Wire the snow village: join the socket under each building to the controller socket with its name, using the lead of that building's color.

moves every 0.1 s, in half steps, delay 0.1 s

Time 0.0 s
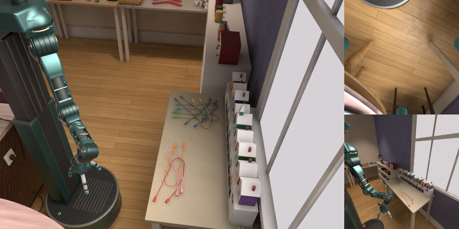C542 R397799459500600500597500478148t500416653i573542653m427542653e378729509

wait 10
Rt500506500i495497500m505497500
Rt500512500i490494500m510494500
Rt500511500i490494500m510494500
Rt500509500i491495500m509495500
Rt500506500i491495500m509495500
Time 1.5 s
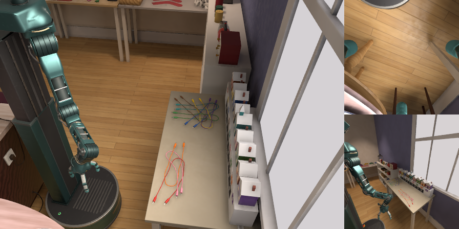C542 R397799459500600500597500478126t500428653i562536653m438536653e378729509

Rt500505500i491495500m509495500
Rt500505500i491495500m509495500
Rt500507500i491495500m509495500
Rt500508500i491495500m509495500
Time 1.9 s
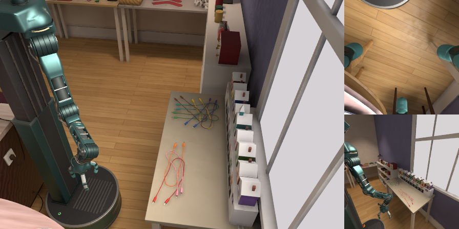C542 R397799459500600500597500478108t500434653i552530653m448530653e378729509

Rt500508500i490494500m510494500 B502500501
Rt500508500i490494500m510494500 B508500504
Rt500508500i490494495m510494495 B519500509
Rt500508500i490494490m510494490 B530500514
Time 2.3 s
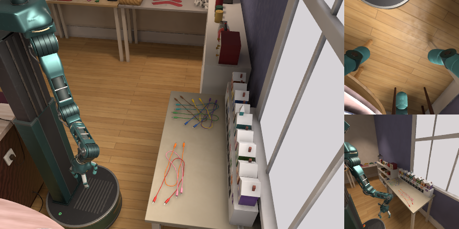C542 R399798459501600500598499478083t500445653i541524653m459524653e379729509

Rt500508500i490494486m510494486 B540501519
Rt500512494i490494488m510494488 B549501524
Rt500512490i491495493m509495493 B557501527
Rt500512487i491495497m509495497 B564502529
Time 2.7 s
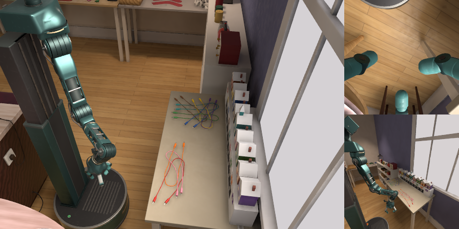C542 R420799459500600500599500484054t500457650i527516638m473516638e395729508

Rt500511489i491495499m509495499 B568502532
Rt500510493i495497500m505497500 B571502532
Rt500507497i495497500m505497500 B572502532
Rt500505499 B571502534
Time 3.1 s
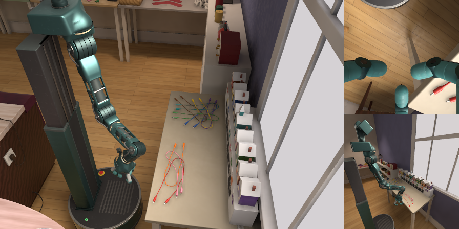C542 R454799461500600500600500493032t500471637i519511637m481511637e424729507

Rt500505500 B569502532
Rt500505500 B565502530
Rt500502500 B560502528
Rt500505497i494497496m506497496 B552502524
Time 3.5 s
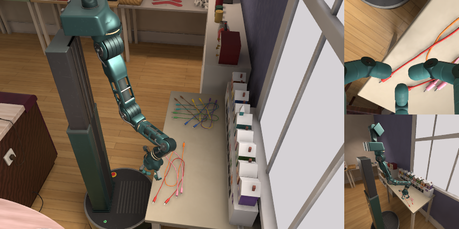C542 R489799466500600500600500502023t500477637i516509637m484509637e454729510

Rt500502500i500500499m500500499 B544501519
Rt500503499i497498498m503498498 B534501514
Rt500501501i503502502m497502502 B524501510
B513500506
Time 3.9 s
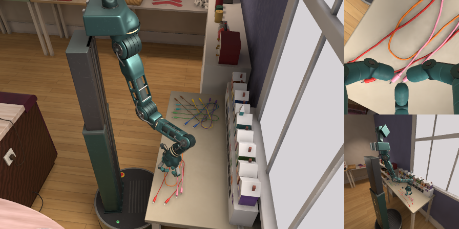C542 R509799471500600500600500507018t500480636i514508635m486508635e474729513

hold
hold
hold
hold
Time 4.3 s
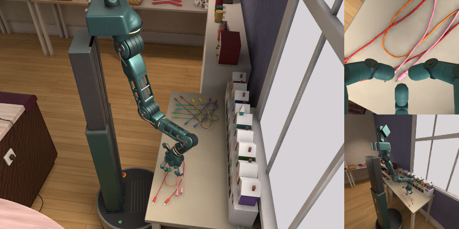C542 R511799471500600500600500508021t500481636i516509636m484509636e478729513

hold
hold
R502498500493516486500
R502498502488532471500
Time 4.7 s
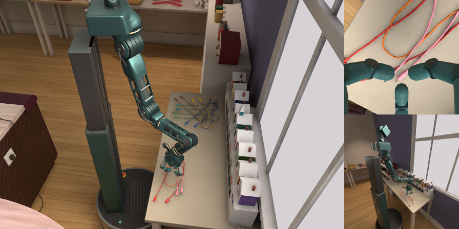C542 R511799471501600500600499507021t500481636i516509636m484509636e478729513

R501496504486544460500
R507492507487552454500
R513490509490556451500
R514488509494556450500
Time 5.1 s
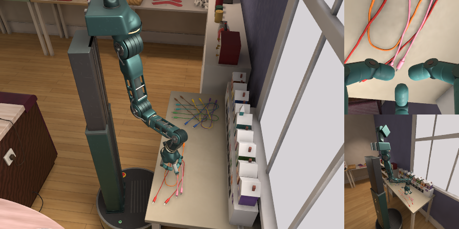C542 R513797472527595485593470476021t500481636i516509636m484509636e468731520

R514486509498558451500
R514486511502558449500
R514486513504556450500
R514486513508556451500
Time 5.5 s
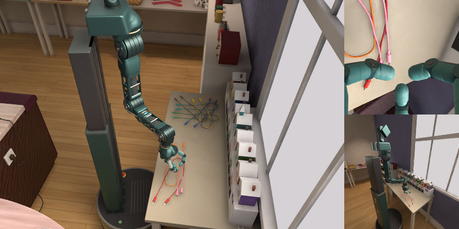C542 R517794474549582469560443445021t500481636i516509636m484509636e457732530

R514488513510556449500
R516488511514556450500
R514490511518556453500
R514490509520556453500
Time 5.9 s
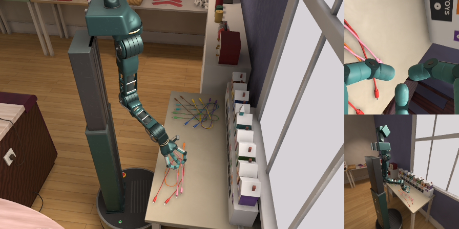C542 R520791476558564451505436423021t500481636i516509636m484509636e448731542

R512492511523556456500
R513494509529556459500
R513498507532558464500
R513500505535558470500
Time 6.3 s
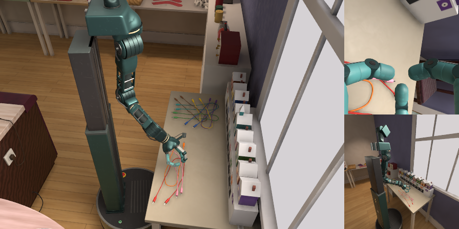C542 R522789477555559440462454420021t500481636i516509636m484509636e444729546

R512504502535556479500
R508506500533554486500
R507508497529548496500
R507508497526544503500
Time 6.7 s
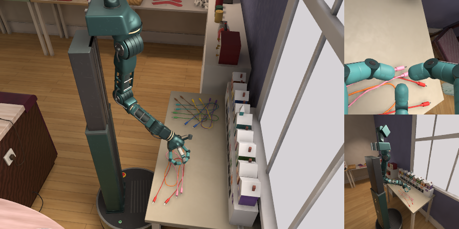C542 R524791477538567436428479434021t500481636i516509636m484509636e441729544

R505512495521540508500
R503514495518538512500
R502516492517536516500
R502516492514532519500
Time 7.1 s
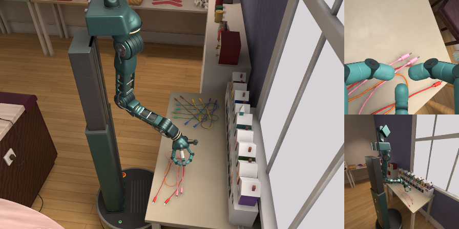C542 R524793476516578439413482454021t500481636i516509636m484509636e444731538

R500516490512528521500
R498516491508524520500
R499510494506516511500
R500504500503506505500
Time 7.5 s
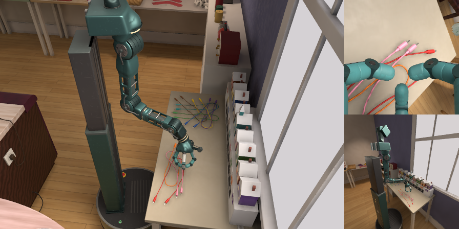C542 R524797474494583444409472469021t500481636i516509636m484509636e453732532

R498500502
hold
hold
hold
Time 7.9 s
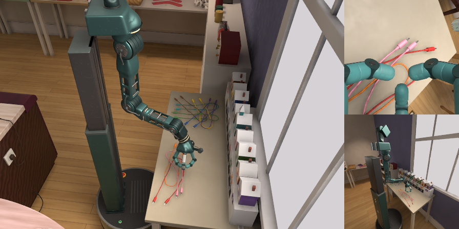C542 R523797474493583445409472470021t500481636i516509636m484509636e454732531

R498524477
R497548454
R496564440
R496570440
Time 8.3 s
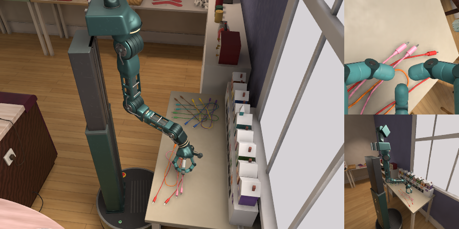C542 R523805467493583445409472470021t500481636i516509636m484509636e459732529

R494568448
R494562460
R497550475
R498542487498498500500
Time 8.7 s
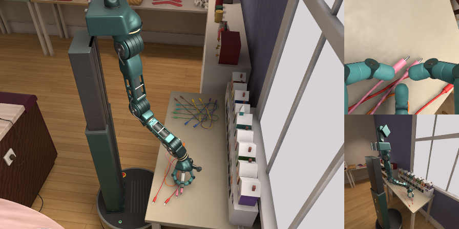C542 R522817458493583445409472470021t500481636i516509636m484509636e465732523

R499536494
R500530498
R500522500
R500522502
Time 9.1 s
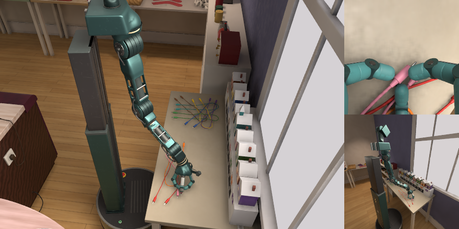C542 R522822457493582444409472469021t500481636i516509636m484509635e470731519

Rt500500501
R500522502m499500503
Rm499500504
hold
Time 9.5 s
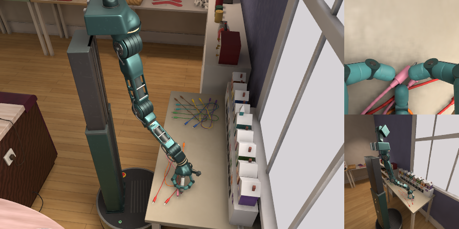C542 R522822457494583444409472469020t500482636i516509636m484509634e471731518

Rm499500504
R500520502m499500504
R498508502t500499502m499500505
R494498501
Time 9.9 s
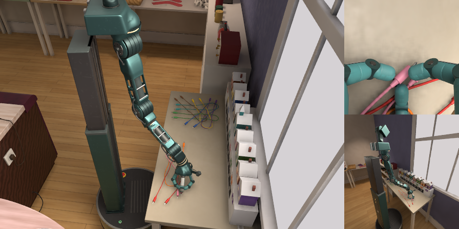C542 R522822457493583445409472469020t500481637i516509636m485509636e470731518

R488498500498500500500
R484502499m497502504
R485514501t500500499
R491524502m496502503
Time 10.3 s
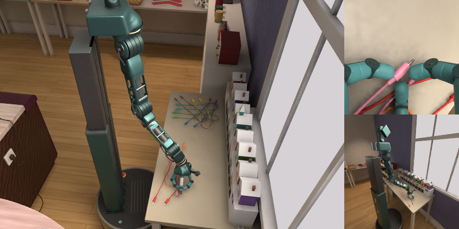C542 R520822457493583445409472469019t500481638i516509636m486508637e468731520

R493524503500498500500t500500499m495503502
Rm494503503
Rm493504504
hold
